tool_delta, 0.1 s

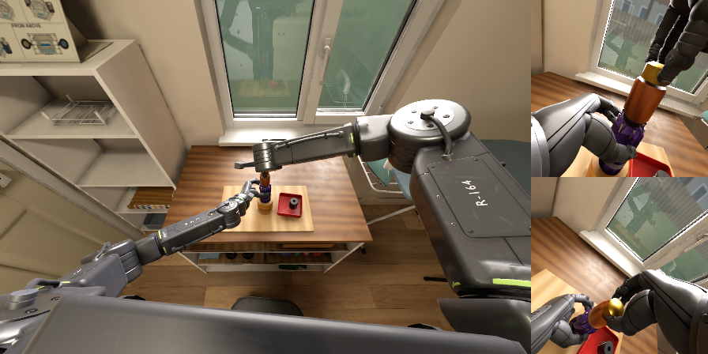R -1 495 409, 0 100 1, 8 -1 100, 22, tips 11 21 104, 20 56 105, 5 54 105, -9 35 47, -18 35 43. L -7 600 409, 80 50 34, 39 0 -92, 40, tips 12 -10 104, 20 -63 105, 5 -63 105, -9 -36 47, -18 -35 42. Base. Head 5 52. Camera 762, 0 79 61, 100 0 0

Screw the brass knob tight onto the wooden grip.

R500500499500500499485t503507498i499495498m500497499r500500500l500500500 L500500501500500500485t503468491i498514497m500515495r500500500l500500500 B500500500
